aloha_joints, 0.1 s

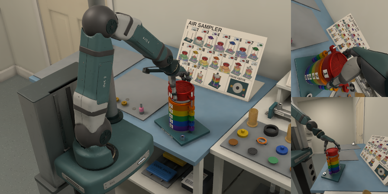R joints -93 8 128 6 -17, 27 470 195, 17 5 -98, -29 96 0, 96, tips 16 -4 125, 21 112 119, 4 111 122. Torso joints 670. Base. Camera 882 -574 1085, -59 58 -56, 73 68 -6
[-1.631, 0.139, 2.241, 0.100, -0.290, 1.00, 0.016, -0.004, 0.125, 0.021, 0.112, 0.119, 0.004, 0.111, 0.122, 0.670, 0.000, 0.000, 0.000]

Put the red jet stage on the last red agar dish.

[-1.632, 0.169, 2.254, 0.055, -0.290, 0.89, 0.016, 0.030, 0.126, 0.020, 0.091, 0.124, 0.006, 0.096, 0.124, 0.670, 0.000, 0.000, 0.000]
